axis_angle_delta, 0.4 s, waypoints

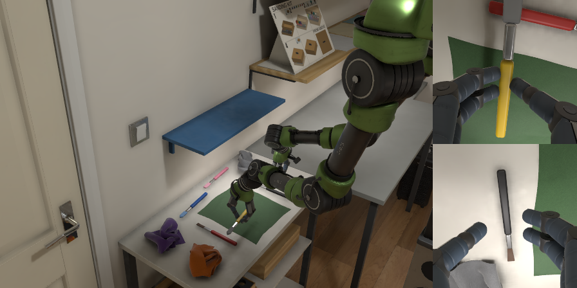R 553 -237 88, 0 0 -100, -5 100 0, 39, tips 0 -29 146, 12 27 147, -12 27 147. L 534 55 70, 0 0 -100, 99 16 0, 9, tips 0 14 145, 12 -12 147, -12 -12 146. Camera -189 1071 1093, 55 -67 -50, -76 -64 1

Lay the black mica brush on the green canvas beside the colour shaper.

right position: 0.0 0.0 0.0; gripper: 4.0; thumb: 0.0 0.0 0.0; index: 0.0 0.0 0.0; middle: 0.0 0.0 0.0
left position: 0.5 -0.5 -0.1; rotation: 0.01 -0.06 -1.00 6.4; gripper: 0.0; thumb: 0.0 -1.2 -0.5; index: 0.0 1.0 -0.4; middle: 0.0 1.0 -0.4
